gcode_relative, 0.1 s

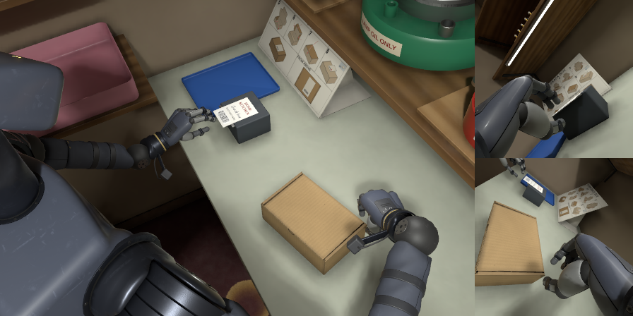R 540 -277 141, 13 16 -98, 63 75 21, 14, tips 15 26 124, 15 67 125, 7 43 74, -10 40 66, -22 39 60. L 614 261 79, 84 -22 -49, -44 23 -87, 26, tips 15 -26 125, 24 -67 125, 6 -67 126, -10 -40 66, -21 -39 60. Base. Camera -7 -452 1064, 45 44 -78, 61 -79 -10

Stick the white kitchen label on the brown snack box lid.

T1 G91 G1 X0.0 Y0.0 Z0.0 A0.0 B0.0 C0.0 S14.5
T2 G91 G1 X0.9 Y-0.4 Z0.0 A0.0 B0.0 C0.0 S26.0
